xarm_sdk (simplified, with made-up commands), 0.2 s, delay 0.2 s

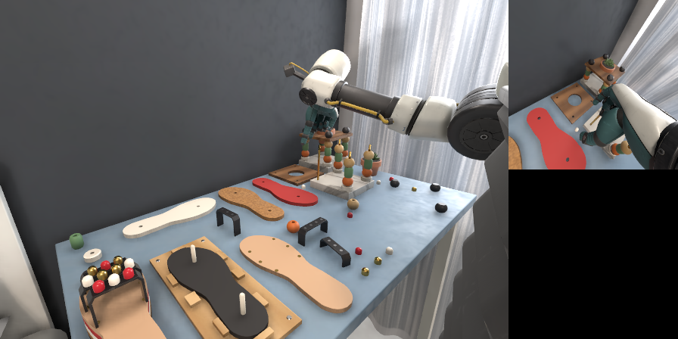R 515 -452 168, 30 5 -95, 17 -99 0, 42, tips 15 8 125, 15 85 125, 6 44 74, -10 40 66, -22 39 59. Base. Camera 183 264 346, 56 -76 -33, -81 -59 -4
arm.set_servo_cartesian([515.2, -452.1, 167.5, 180.0, -18.0, 9.9])
arm.set_gripper_position(369)
arm.move_thumb(15.2, 7.7, 124.5)
arm.move_index(14.8, 85.2, 125.3)
arm.move_middle(6.0, 43.7, 73.9)
arm.move_ring(-9.7, 40.4, 66.1)
arm.move_little(-21.7, 39.4, 59.1)
base.move(0.0, 0.0, 0.0)

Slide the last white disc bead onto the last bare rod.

arm.set_servo_cartesian([515.3, -451.9, 167.4, 180.0, -18.0, 9.9])
arm.set_gripper_position(371)
arm.move_thumb(15.2, 7.4, 124.6)
arm.move_middle(6.3, 43.5, 73.8)
arm.move_ring(-9.8, 40.2, 65.4)
arm.move_little(-21.5, 39.4, 58.8)
base.move(0.2, 1.0, 12.5)
